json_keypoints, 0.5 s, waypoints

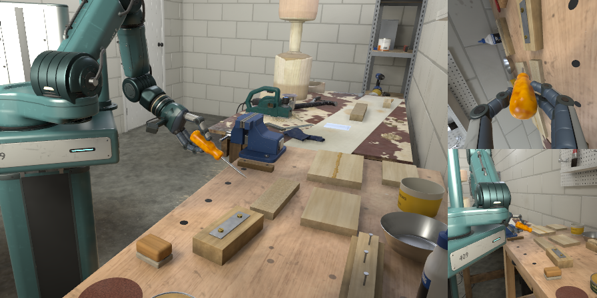R 125 384 155, 67 56 -48, -47 -18 -86, 20, tips 0 -18 122, 10 18 122, -10 15 122. Camera 890 146 417, -88 33 -33, 34 94 3
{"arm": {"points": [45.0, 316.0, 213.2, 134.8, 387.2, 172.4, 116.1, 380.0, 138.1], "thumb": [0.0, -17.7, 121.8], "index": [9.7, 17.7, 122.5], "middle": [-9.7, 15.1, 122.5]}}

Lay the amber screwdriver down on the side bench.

{"arm": {"points": [5.0, 326.1, 146.9, 96.0, 401.2, 121.8, 100.1, 386.3, 103.3], "thumb": [0.0, -0.9, 115.3], "index": [9.7, -0.2, 115.5], "middle": [-9.7, 5.9, 119.1]}}
